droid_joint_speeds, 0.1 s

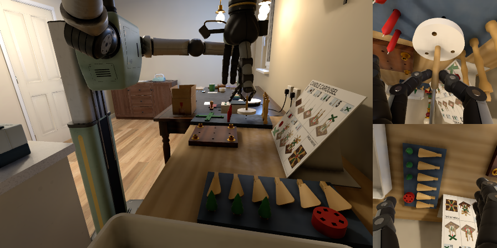R joints -29 135 28 102 -71 35 40, 504 -392 318, 0 0 -100, 0 100 0, 126, tips 0 -75 145, 23 74 147, 0 74 147, -23 74 147. L joints 89 17 -106 21 -81 49 -83, 696 209 151, -2 -57 -82, 100 1 -3, 7, tips 0 14 145, 23 -91 139, 0 -11 147, -23 -91 139. Torso joints 745. Base. Camera 389 -868 371, -4 95 -32, 100 3 -5

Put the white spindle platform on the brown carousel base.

[0.01, 0.00, 0.00, 0.00, -0.01, 0.00, -0.01, 0.00, 0.000, 0.000, 0.000, 0.000, 0.000, 0.000, 0.000, 0.000, 0.000, 0.000, 0.000, 0.000, -0.20, 0.52, 1.04, 1.10, 0.06, -1.02, 0.57, 1.00, 0.000, 0.000, 0.000, 0.000, 0.000, 0.000, 0.000, 0.000, 0.000, 0.000, 0.000, 0.000, -0.003, 0.000, 0.000, 0.00]
